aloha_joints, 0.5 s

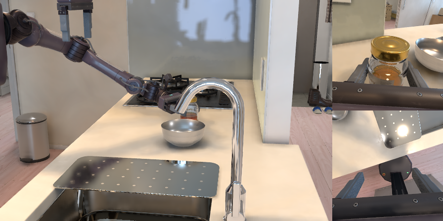R joints 147 -11 -116 70 -80 64 163, 439 88 381, 0 0 -100, 0 -100 0, 98. L joints 24 69 -52 63 13 32 -105, 630 518 63, 92 -33 -21, -34 -94 0, 68. Torso joints 739. Camera 1168 -953 495, -38 88 -26, 92 40 -1
[0.424, 1.209, -0.900, 1.107, 0.220, 0.564, -1.840, 0.62, 2.564, -0.188, -2.016, 1.227, -1.389, 1.123, 2.853, 0.89, 0.739]

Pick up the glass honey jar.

[0.209, 1.458, -0.905, 1.595, 0.428, 0.324, -1.784, 0.41, 2.485, -0.145, -2.019, 1.315, -1.263, 1.012, 2.920, 0.73, 0.739]
